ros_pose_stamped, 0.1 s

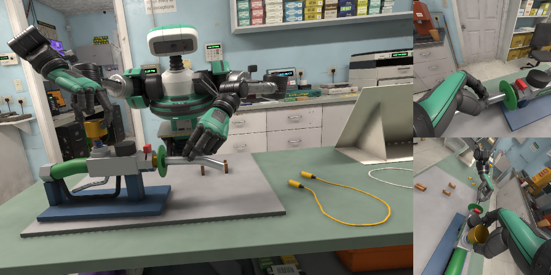R 663 -159 239, -1 1 -100, 19 98 0, 39, tips 15 19 124, 24 74 125, 6 73 125, -10 43 56, -22 42 51. L 681 63 144, 3 -60 -80, -100 5 -7, 4, tips 16 -34 124, 23 -49 124, 6 -55 125, -10 -41 60, -22 -41 54. Base. Camera 1233 111 329, -97 0 -26, 2 100 -9
right_pose: {position: {x: 0.6635, y: -0.1591, z: 0.2386}, orientation: {x: -0.093, y: -0.996, z: -0.003, w: 0.004}}
right_gripper: {position: 0.0393}
right_thumb: {thumb_x: 0.0155, thumb_y: 0.0190, thumb_z: 0.1243}
right_index: {index_x: 0.0239, index_y: 0.0737, index_z: 0.1252}
right_middle: {middle_x: 0.0061, middle_y: 0.0730, middle_z: 0.1252}
right_ring: {ring_x: -0.0104, ring_y: 0.0431, ring_z: 0.0556}
right_little: {little_x: -0.0223, little_y: 0.0422, little_z: 0.0506}
left_pose: {position: {x: 0.6808, y: 0.0630, z: 0.1442}, orientation: {x: 0.644, y: -0.696, z: 0.242, w: 0.204}}
left_gripper: {position: 0.0036}
left_thumb: {thumb_x: 0.0160, thumb_y: -0.0335, thumb_z: 0.1240}
left_index: {index_x: 0.0231, index_y: -0.0492, index_z: 0.1237}
left_middle: {middle_x: 0.0062, middle_y: -0.0551, middle_z: 0.1250}
left_ring: {ring_x: -0.0096, ring_y: -0.0415, ring_z: 0.0595}
left_little: {little_x: -0.0215, little_y: -0.0408, little_z: 0.0537}
base: {forward: 0.0000, left: 0.0000, turn_left: 0.000}

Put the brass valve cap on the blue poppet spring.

right_pose: {position: {x: 0.6643, y: -0.1605, z: 0.2389}, orientation: {x: -0.096, y: -0.995, z: -0.001, w: 0.002}}
right_gripper: {position: 0.0246}
right_thumb: {thumb_x: 0.0181, thumb_y: 0.0472, thumb_z: 0.1169}
right_index: {index_x: 0.0223, index_y: 0.0599, index_z: 0.1221}
right_middle: {middle_x: 0.0060, middle_y: 0.0600, middle_z: 0.1212}
right_ring: {ring_x: -0.0106, ring_y: 0.0433, ring_z: 0.0555}
right_little: {little_x: -0.0219, little_y: 0.0422, little_z: 0.0505}
left_pose: {position: {x: 0.6811, y: 0.0628, z: 0.1411}, orientation: {x: 0.645, y: -0.696, z: 0.241, w: 0.204}}
left_gripper: {position: 0.0000}
left_thumb: {thumb_x: 0.0156, thumb_y: -0.0387, thumb_z: 0.1223}
left_index: {index_x: 0.0231, index_y: -0.0491, index_z: 0.1237}
left_middle: {middle_x: 0.0058, middle_y: -0.0516, middle_z: 0.1236}
left_ring: {ring_x: -0.0098, ring_y: -0.0410, ring_z: 0.0593}
left_little: {little_x: -0.0213, little_y: -0.0408, little_z: 0.0537}
base: {forward: 0.0001, left: 0.0000, turn_left: 0.000}
